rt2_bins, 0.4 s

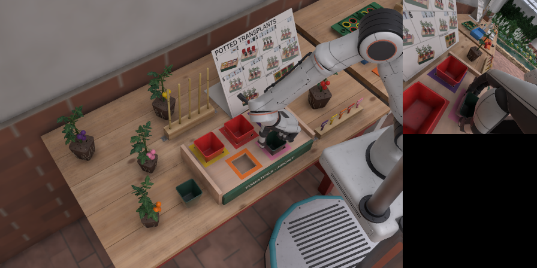R 353 260 865, -3 11 -99, 22 -97 -11, 62, tips 21 23 176, 34 106 177, 8 106 177, -15 61 79, -31 59 72. Base. Camera -356 825 2119, 54 -21 -82, -37 -93 0

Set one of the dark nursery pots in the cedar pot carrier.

0 128 128 126 128 128 128 129 127 119 129 128 133 129 128 135 129 128 128 128 128 128 128 128 128 128
